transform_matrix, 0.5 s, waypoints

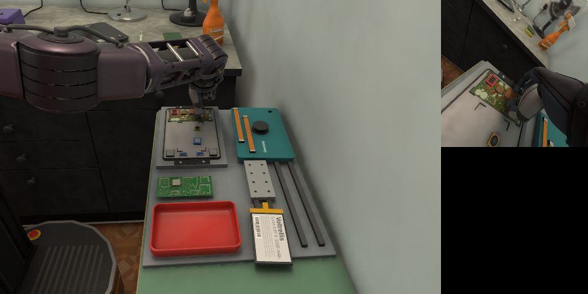R 544 15 905, 0 -1 -100, -1 100 -1, 8, tips 15 25 91, 15 53 92, 6 38 53, -8 35 48, -18 34 43. Base. Camera 520 -646 1317, 10 78 -61, 99 -9 5
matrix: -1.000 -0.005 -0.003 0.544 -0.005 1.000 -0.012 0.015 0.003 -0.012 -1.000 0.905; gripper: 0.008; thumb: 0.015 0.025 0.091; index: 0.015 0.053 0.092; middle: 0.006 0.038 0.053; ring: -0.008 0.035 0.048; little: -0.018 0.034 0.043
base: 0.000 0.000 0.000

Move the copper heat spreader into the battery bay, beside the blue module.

matrix: -1.000 -0.006 -0.002 0.543 -0.006 1.000 -0.010 0.015 0.002 -0.010 -1.000 0.910; gripper: 0.000; thumb: 0.016 0.044 0.080; index: 0.019 0.034 0.080; ring: -0.009 0.036 0.047; little: -0.018 0.035 0.042
